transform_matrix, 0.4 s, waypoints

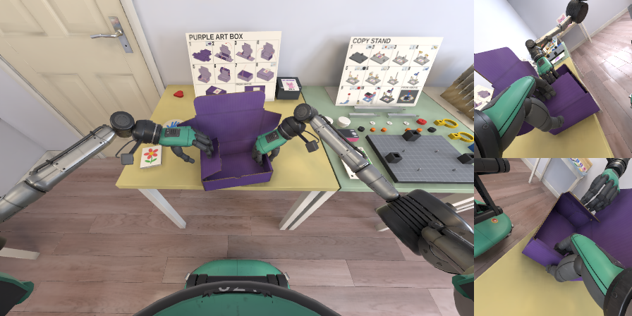R 491 -100 787, 0 -1 -100, -17 99 -1, 4, tips 15 36 124, 23 54 125, 4 56 124, -12 55 121, -26 55 109. L 461 122 857, 4 -37 -93, -11 92 -37, 48, tips 15 -14 124, 21 -77 125, 4 -78 125, -12 -80 122, -27 -82 109. Base. Head 0 45. Camera 138 0 1278, 61 0 -80, 0 -100 0
right matrix: -0.986 -0.166 0.000 0.491 -0.166 0.986 -0.005 -0.100 0.001 -0.005 -1.000 0.787; gripper: 0.004; thumb: 0.015 0.036 0.124; index: 0.023 0.054 0.125; middle: 0.004 0.056 0.124; ring: -0.012 0.055 0.121; little: -0.026 0.055 0.109
left matrix: -0.992 -0.115 0.044 0.461 -0.123 0.920 -0.372 0.122 0.002 -0.375 -0.927 0.857; gripper: 0.048; thumb: 0.015 -0.014 0.124; index: 0.021 -0.077 0.125; middle: 0.004 -0.078 0.125; ring: -0.012 -0.080 0.122; little: -0.027 -0.082 0.109
base: 0.000 0.000 0.000
head: 0.001 0.785

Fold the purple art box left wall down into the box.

right matrix: -0.986 -0.167 -0.002 0.492 -0.167 0.986 -0.002 -0.099 0.002 -0.001 -1.000 0.786; gripper: 0.000; thumb: 0.015 0.065 0.111; index: 0.019 0.036 0.116; middle: 0.004 0.053 0.123; ring: -0.011 0.051 0.119; little: -0.025 0.053 0.108
left matrix: -0.996 -0.084 0.012 0.467 -0.085 0.988 -0.126 0.106 -0.001 -0.127 -0.992 0.826; gripper: 0.051; thumb: 0.015 -0.014 0.125; index: 0.021 -0.080 0.125; middle: 0.004 -0.081 0.126; little: -0.028 -0.082 0.109
